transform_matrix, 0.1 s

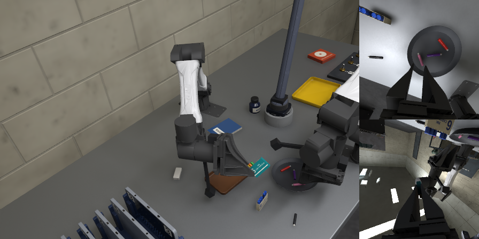R 394 91 139, -30 95 3, -88 -26 -40, 9. L 263 186 45, 1 -8 -100, -99 -14 0, 26. Camera 909 357 792, -57 -54 -62, -59 79 -14
right matrix: 0.376 -0.878 -0.296 0.394 0.149 -0.258 0.955 0.091 -0.915 -0.403 0.034 0.139; gripper: 0.009
left matrix: 0.137 -0.991 0.013 0.263 -0.987 -0.137 -0.077 0.186 0.078 -0.002 -0.997 0.045; gripper: 0.026

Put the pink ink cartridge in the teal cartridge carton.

right gripper: 0.007
left matrix: 0.137 -0.991 0.015 0.263 -0.987 -0.137 -0.079 0.186 0.081 -0.003 -0.997 0.043
